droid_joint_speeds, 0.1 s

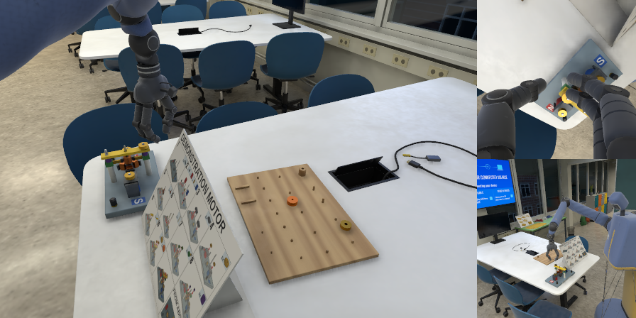R joints 120 22 -125 109 -60 19 -4, 725 -72 183, 0 0 -100, -100 4 0, 33, tips 0 -29 177, 15 27 178, -15 27 178. Torso joints 620. Base. Camera 123 -710 650, 71 43 -56, 51 -86 -1

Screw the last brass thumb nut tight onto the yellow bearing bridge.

[-0.16, 0.40, 0.11, -0.15, -0.27, -0.08, -0.67, 0.78, 0.000, 0.000, 0.000, 0.000, 0.000, 0.000, 0.000, 0.000, 0.000, 0.011, 0.000, 0.000, 0.00]
